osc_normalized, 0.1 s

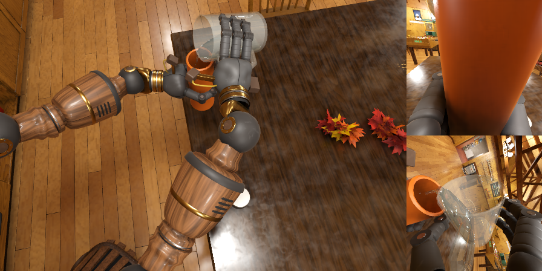R 781 -107 1198, 78 62 -10, 24 -15 96, 88, tips 0 -53 145, 23 52 147, 0 53 147, -23 48 146. L 768 -98 1046, 53 -85 -2, -85 -53 0, 5, tips 0 18 141, 23 -5 142, 0 -5 142, -23 -5 141. Camera 389 -329 1701, 32 25 -91, 56 -83 -2

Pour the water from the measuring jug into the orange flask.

[-0.005, 0.002, 0.000, -0.014, -0.024, -0.004, -0.15, 0.000, 0.000, 0.000, 0.000, 0.000, 0.000, 0.000, 0.000, 0.000, 0.000, 0.000, 0.000, 0.000, 0.000, 0.000, 0.000, 0.000, 0.000, 1.00, 0.000, 0.000, 0.000, 0.000, 0.000, 0.000, 0.000, 0.000, 0.000, 0.000, 0.000, 0.000]
